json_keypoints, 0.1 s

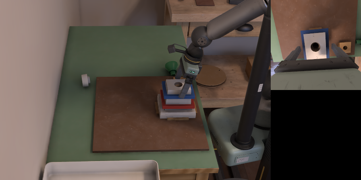R 151 328 949, 6 26 -96, 97 -22 0, 110. Base. Camera -1019 840 1904, 76 -22 -61, -26 -96 2
{"arm": {"points": [144.5, 296.4, 1064.3, 88.1, 342.5, 949.0, 214.8, 313.5, 948.6]}, "base": [0.0, 0.0, 0.000]}

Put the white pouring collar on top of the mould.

{"arm": {"points": [154.4, 308.0, 1096.8, 98.2, 353.9, 981.3, 225.0, 325.5, 981.4]}, "base": [0.0, -0.2, 0.000]}
